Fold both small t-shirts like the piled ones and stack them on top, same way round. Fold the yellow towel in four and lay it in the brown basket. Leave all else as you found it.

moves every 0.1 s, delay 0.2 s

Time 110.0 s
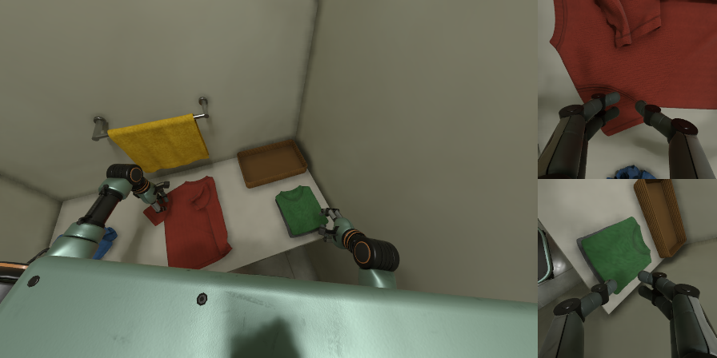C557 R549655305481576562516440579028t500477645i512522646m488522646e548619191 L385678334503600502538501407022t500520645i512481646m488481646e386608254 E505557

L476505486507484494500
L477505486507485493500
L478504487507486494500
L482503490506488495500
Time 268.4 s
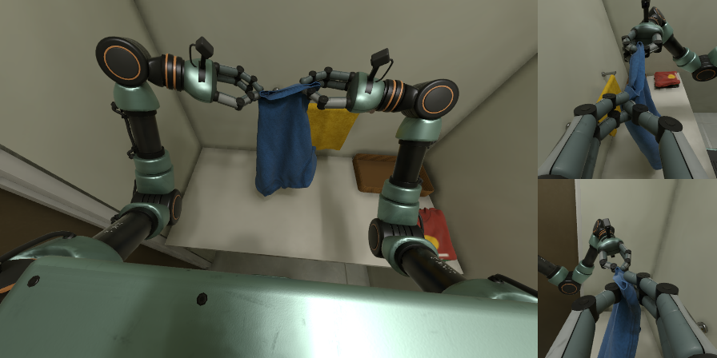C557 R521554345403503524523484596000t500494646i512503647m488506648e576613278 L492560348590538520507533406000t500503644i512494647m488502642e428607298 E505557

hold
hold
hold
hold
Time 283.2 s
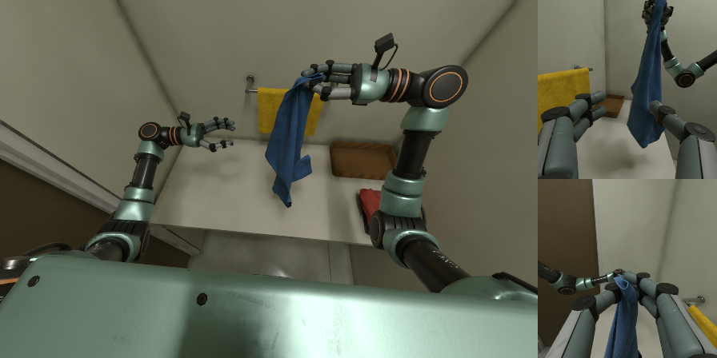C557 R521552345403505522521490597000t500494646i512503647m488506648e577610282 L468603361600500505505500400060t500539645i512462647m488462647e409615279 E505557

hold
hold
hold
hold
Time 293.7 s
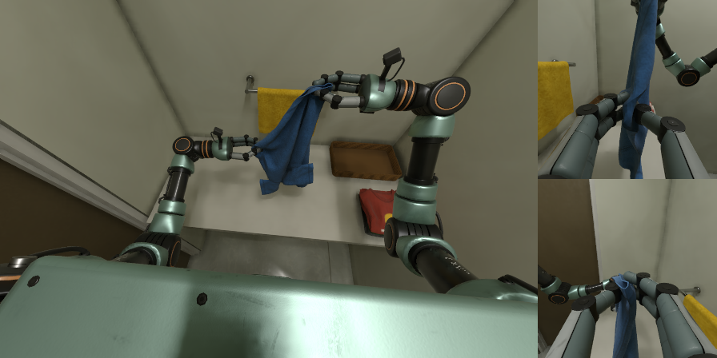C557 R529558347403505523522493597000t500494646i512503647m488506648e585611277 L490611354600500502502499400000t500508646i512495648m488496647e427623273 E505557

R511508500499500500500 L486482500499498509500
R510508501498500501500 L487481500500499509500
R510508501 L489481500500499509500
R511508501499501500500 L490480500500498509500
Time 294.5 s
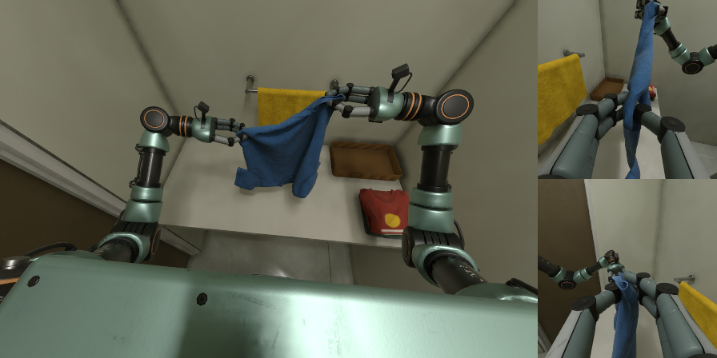C557 R538565348403505524524497597000t500494646i512503647m488506648e593611271 L480597355596527506507499400000t500508646i512495648m488496647e415617279 E505557

R509507501498501500500 L498482500500498508500
R506505500 L499487499499499506500
hold
hold
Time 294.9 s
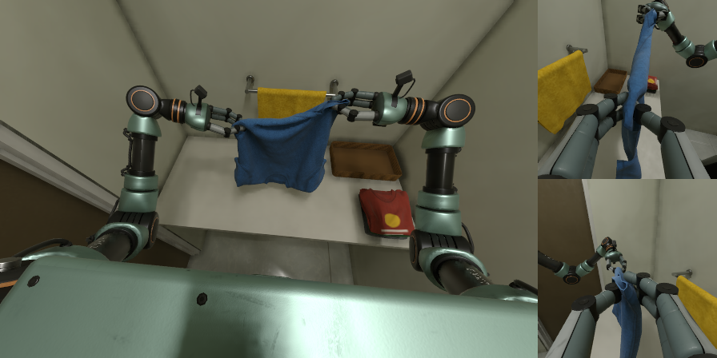C557 R542569349403505525525500597000t500494646i512503647m488506648e596610269 L479590355592539509509500400000t500508646i512496648m488496647e414613285 E505557

L500499499
hold
hold
hold
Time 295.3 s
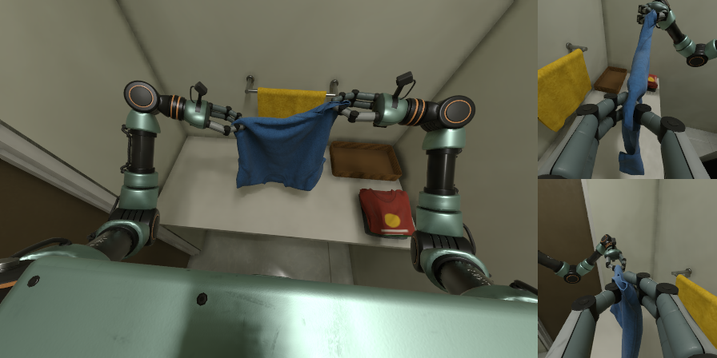C557 R543569349403505525525500597000t500494646i512503647m488506648e597610268 L479589356591541508510499400000t500508646i512496648m488496647e415612287 E505557

hold
R500499498
hold
hold
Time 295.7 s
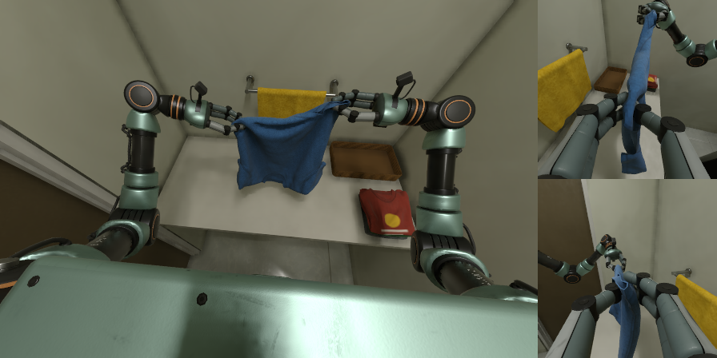C557 R543569349403505525525500597000t500494646i512503647m488506648e597610268 L479589356591540508509499400000t500508646i512496648m488496647e415612287 E505557

hold
hold
hold
hold
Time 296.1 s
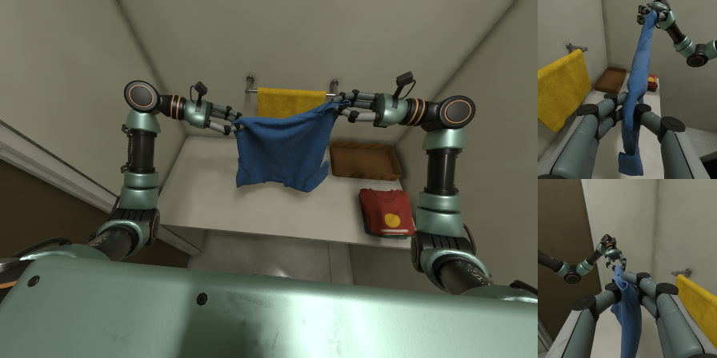C557 R543569349403505525525500597000t500494646i512503647m488506648e597610268 L479589356591540508509499400000t500508646i512496648m488496647e415612287 E505557

hold
hold
hold
hold
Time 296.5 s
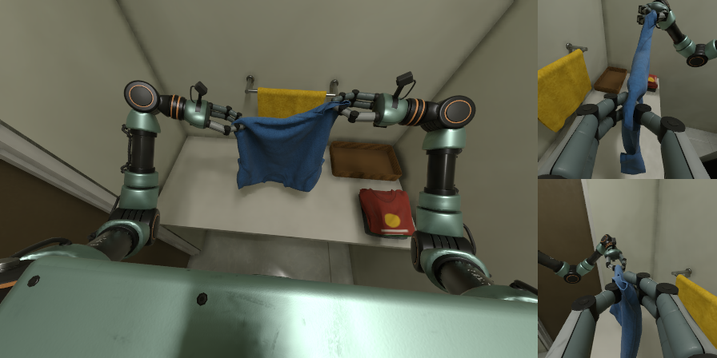C557 R543569349403505525525500597000t500494646i512503647m488506648e597610268 L479589356591540508509499400000t500508646i512496648m488496647e415612287 E505557

hold
hold
hold
hold
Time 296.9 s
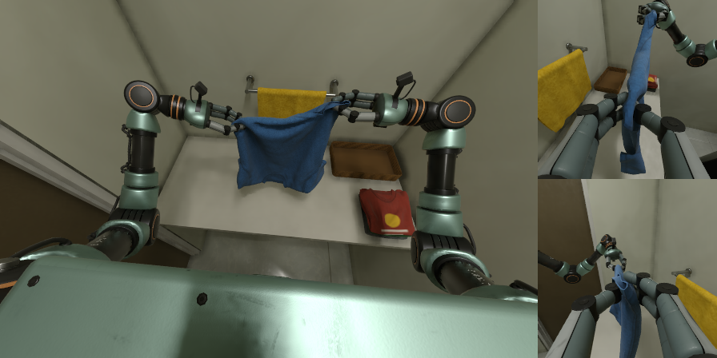C557 R543569349403505525525500597000t500494646i512503647m488506648e597610268 L479589356591540508509499400000t500508646i512496648m488496647e415612287 E505557

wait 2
R500500503501500500500 L500501503502499501500
R500502508501501500500 L499503508503499501500
R500505514502502499500 L499504514504498501500
R500506518502503498500 L499506518505497502500
R500507520502503498500 L499507519505496502500
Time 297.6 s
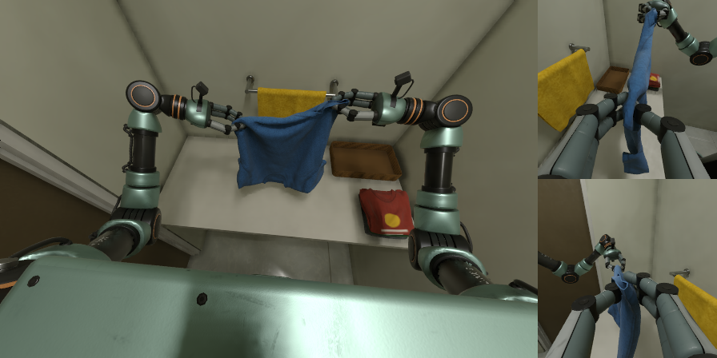C557 R543570352404505526526499597000t500494646i512503647m488506648e596610269 L479590358591541510510502401000t500508646i512496648m488496647e415612288 E505557

R500506519503503498500 L499507519505496502500
R501506519503503498500 L499506519506496502500
R501506519503503498500 L499506519506497502500
R501507519502503498500 L499506519506497502500
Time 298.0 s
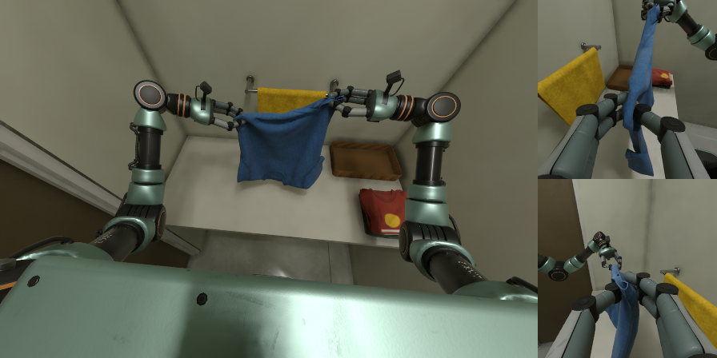C557 R543573360405507530529494595000t500494646i512503647m488506648e592610274 L479593367589542518515510402000t500508646i512495648m488496647e418612289 E505557

R500507519502503498500 L500506519506496502500
R500506520503503498500 L500507519506496502500
R500506519503503498500 L499507519505496502500
R500506519502504498500 L499506519505496502500
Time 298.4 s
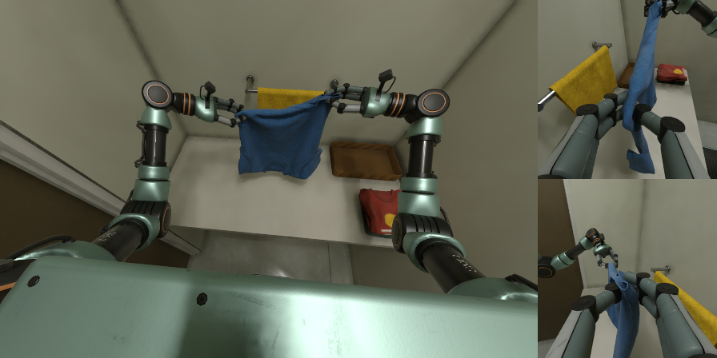C557 R543577369406508533533491594000t500494646i512503647m488506648e588608278 L479596375587543526519518404000t500508646i512495648m488496647e421611291 E505557

R500506519502504498500 L499506519506496502500
R501506519503503498500 L499507519506496502500
R501507519503503498500 L499506520506496502500
R500506520503503498500 L499506520505497502500
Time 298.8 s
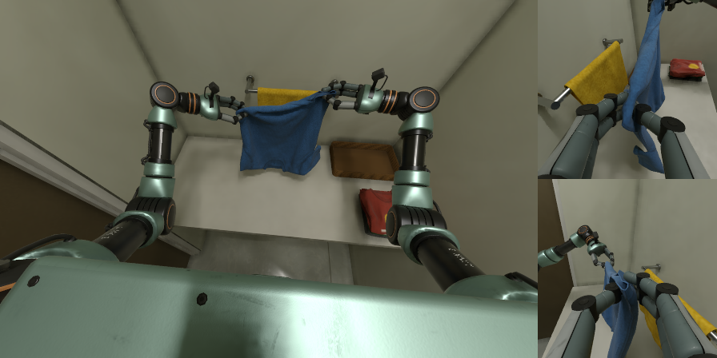C557 R544580377408509538537486592000t500494646i512503647m488506648e585606282 L478599384584543533524526406000t500508646i512495648m488496647e424611293 E505557

R500506519502503498500 L499507519505497502500
R500506519502503498500 L499507519506496502500
R501507519503504498500 L499506519506496502500
R500506519503504498500 L500506519506496502500
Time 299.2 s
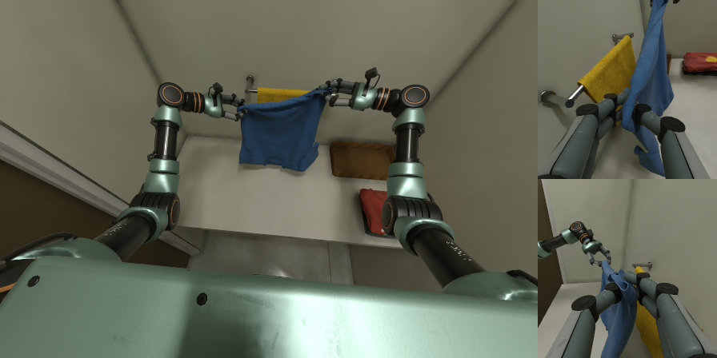C557 R544583386410510541539482590000t500494646i512503647m488506648e582603287 L478603393581542540527533410000t500508646i512496648m488496647e427609296 E505557

R500506519502503498500 L500506519505496502500
R501506519502503498500 L499506519505496502500
R501506518503503498500 L499506518506497502500
R500505514502503498500 L499505514505497502500
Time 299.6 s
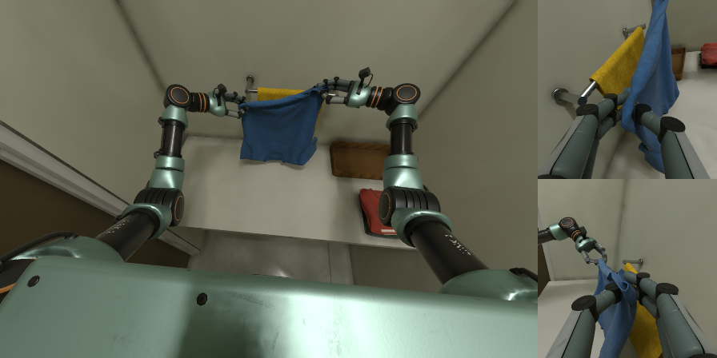C557 R544586395412511546543478588000t500494646i512503647m488506648e580599291 L478606402578541547531541414000t500508646i512496648m488496647e430608298 E505557

R500502509 L500502509
R500500504501501499500 L500500504502499501500
hold
hold
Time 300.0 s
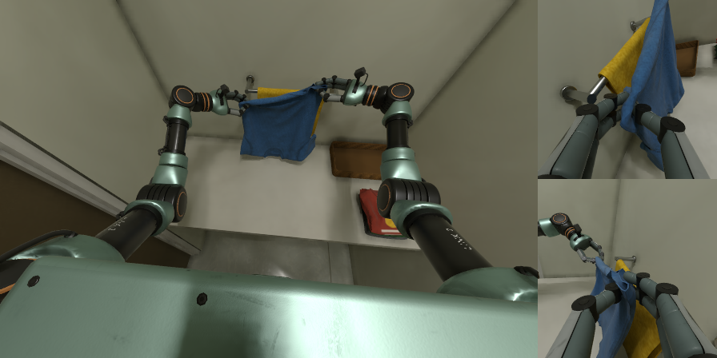C557 R545588401413512549545475586000t500494646i512503647m488506648e579595294 L478608407576540552532546417000t500508646i512496648m488496647e432606300 E505557

L499499498
hold
hold
hold
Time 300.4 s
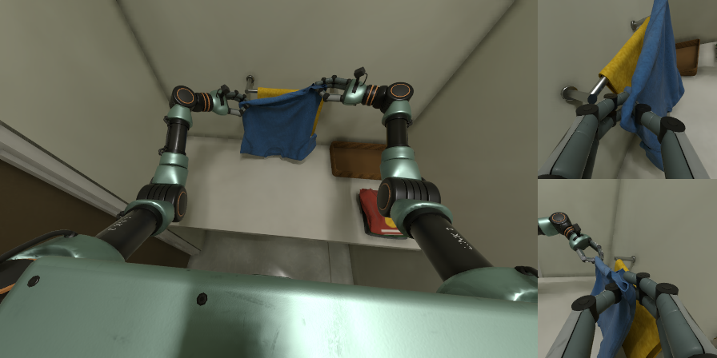C557 R545588401414512549545474586000t500494646i512503647m488506648e578594295 L478608408575540552532547418000t500508646i512496648m488496647e432606300 E505557

L499498498
hold
hold
hold
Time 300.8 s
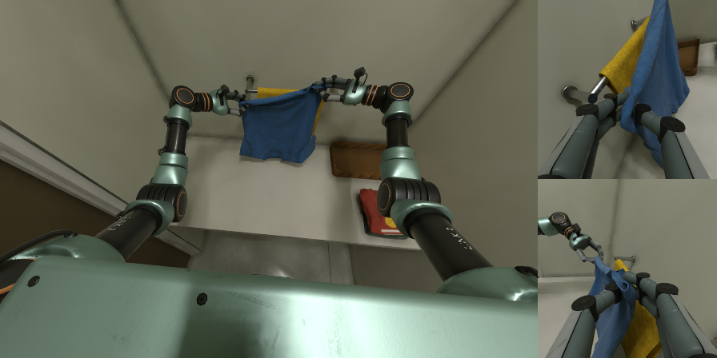C557 R545588401414512549545474586000t500494646i512503647m488506648e578594295 L477608408575540552532547418000t500508646i512496648m488496647e432606300 E505557

hold
hold
hold
hold
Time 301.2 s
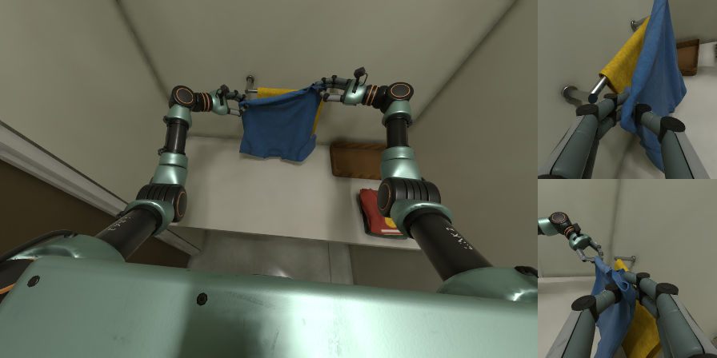C557 R545588401414512549545474586000t500494646i512503647m488506648e579594295 L477608408575540552532547418000t500508646i512496648m488496647e431606300 E505557

hold
hold
hold
hold
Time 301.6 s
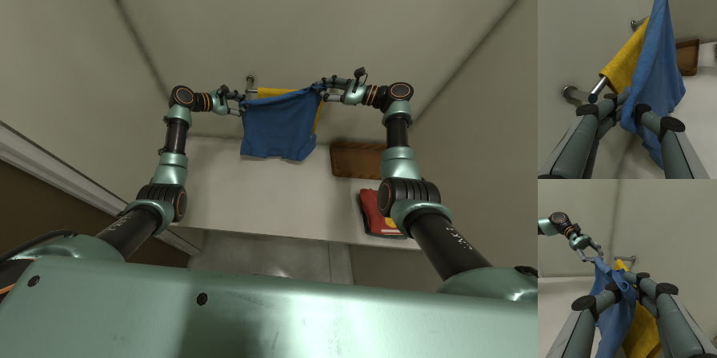C557 R545588401414512549545474586000t500494646i512503647m488506648e579594295 L477608408575540552532547418000t500508646i512496648m488496647e431606300 E505557

hold
hold
hold
hold
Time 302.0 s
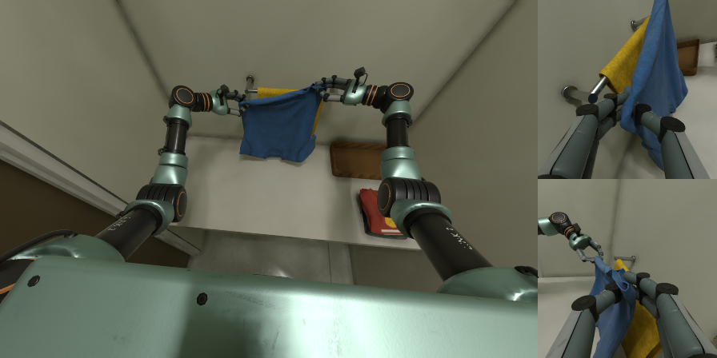C557 R545588401414512549545474586000t500494646i512503647m488506648e579594295 L477608408575540552532547418000t500508646i512496648m488496647e431606300 E505557

hold
hold
hold
hold
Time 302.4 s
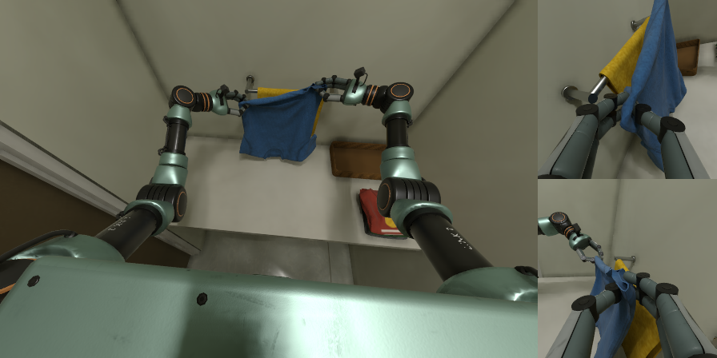C557 R545588401414512549545474586000t500494646i512503647m488506648e579594295 L477608408575540552532547418000t500508646i512496648m488496647e431606300 E505557

hold
hold
R500504499503499498500 L500505500502501502500
R500511499506498495500 L500511500505503504500
R500517496509497493500 L500518497508504505500
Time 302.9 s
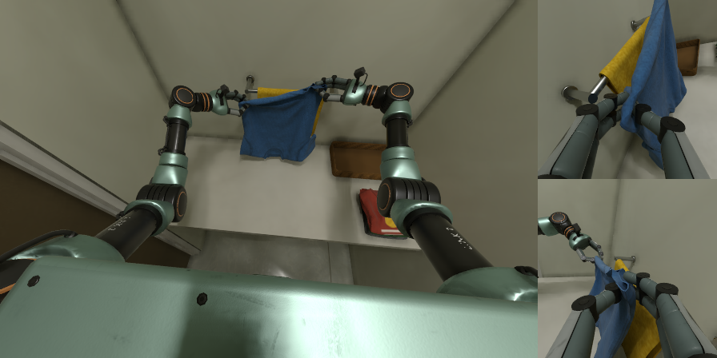C557 R545588401414512549545474586000t500494646i512503647m488506648e579594295 L477608408575540552532547418000t500508646i512496648m488496647e431606300 E505557

R500520492511496491500 L499522492510505506500
R499522486511496491500 L499523486510506507500
R498522482511496491500 L498521481510506507500
R498521479510496492500 L498521479509506506500
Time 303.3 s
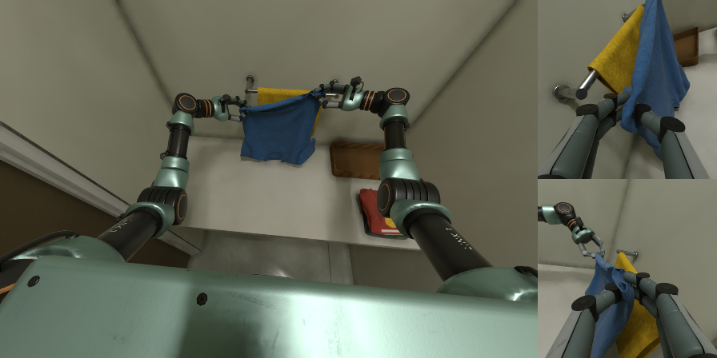C557 R545595400413515547538461584000t500494646i512502647m488506648e578595294 L477615407576540552524557421000t500507646i512496648m488496647e432608297 E505557

R498521478510496492500 L498521479509506505500
R498521478510495492500 L499521479508507505500
R498520479510495493500 L498520479508506505500
R498518479509496493500 L498519479508506505500
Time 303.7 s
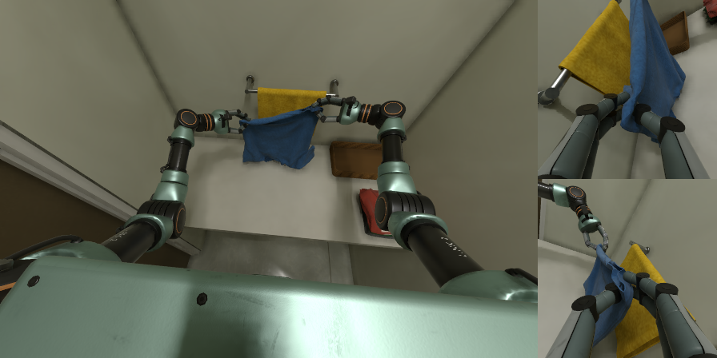C557 R544605393412519544528445578000t500494646i512502647m488506648e579602289 L477624400576539551512569428000t500507646i512496648m488496647e430614291 E505557

R498519478509496493500 L498520478508506505500
R498519478510496493500 L498519477508506505500
R498519478509496493500 L498519478508506505500
R498519478509496493500 L498520479508506506500
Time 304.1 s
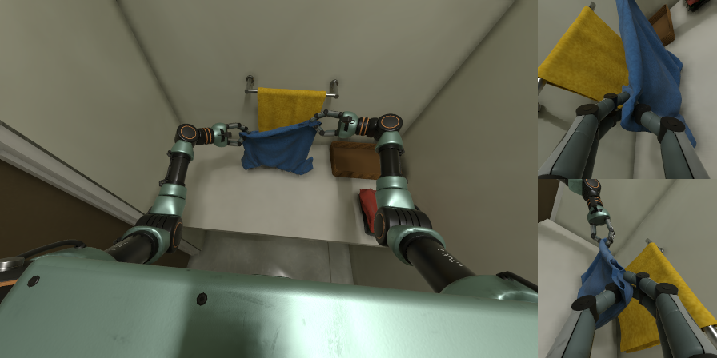C557 R543613384412522542517432572000t500494646i512502647m488506648e579609282 L476633391578539549501577436000t500507646i512496648m488496646e428619283 E505557

R499519478509495493500 L498520479507505505500
R499519479508495494500 L498519478506505504500
R498520478507496494500 L498520477506504504500
R498519478507496495500 L498520478506504504500
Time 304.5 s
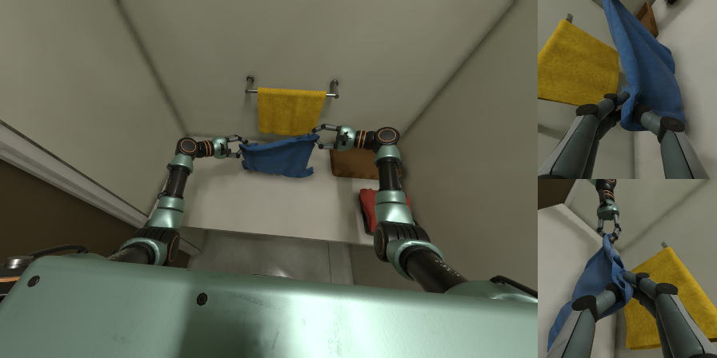C557 R542622376412526540505422563000t500494646i512502647m488506648e579615274 L475642383579540547490583445000t500507646i512496648m488496646e426622275 E505557

R498520477507496495500 L498520478506504504500
R498519478506496495500 L498519479506504504500
R498519479506496495500 L498519479505504504500
R498520479506496495500 L498519478505504504500
